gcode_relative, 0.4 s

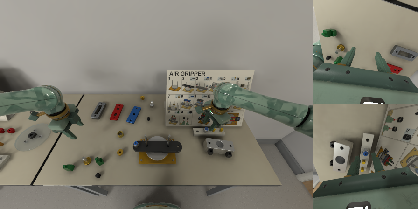R 457 -252 82, 0 0 -100, 92 39 0, 34. L 417 361 102, 1 0 -100, 100 0 1, 59. Base. Head 0 48. Camera 131 0 593, 67 0 -74, 0 -100 0

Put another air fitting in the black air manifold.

T1 G91 G1 X-0.3 Y0.0 Z-22.7
